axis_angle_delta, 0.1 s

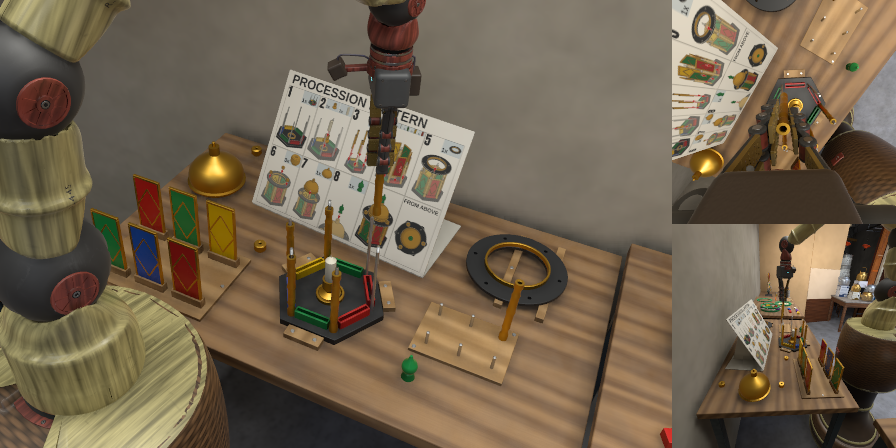R 568 -113 298, 1 -1 -100, -77 -64 0, 13. Base. Camera -234 -559 929, 64 42 -65, 58 -81 4

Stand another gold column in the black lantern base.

position: 0.2 0.7 -0.1; rotation: 0.99 0.07 -0.07 0.5; gripper: 0.8
base: 0.0 0.0 0.0
